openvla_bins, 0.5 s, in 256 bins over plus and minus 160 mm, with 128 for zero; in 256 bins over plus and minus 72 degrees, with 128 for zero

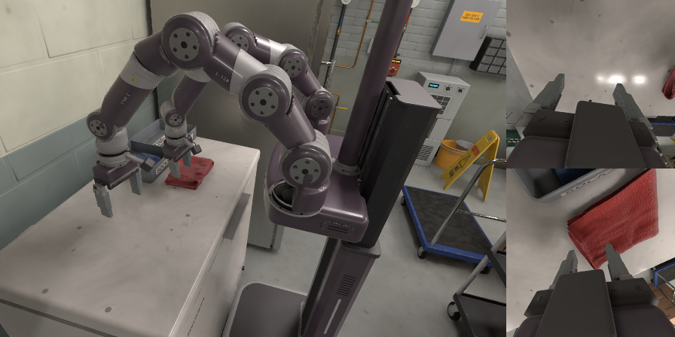R -250 0 996, -6 73 68, 45 -59 67, 55. L -343 83 748, -10 84 54, 39 -47 80, 94. Base. Camera 1484, 10 -84 -54

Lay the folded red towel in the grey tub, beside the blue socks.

132 133 128 131 114 114 159 128 128 128 128 128 128 255 128 128 128
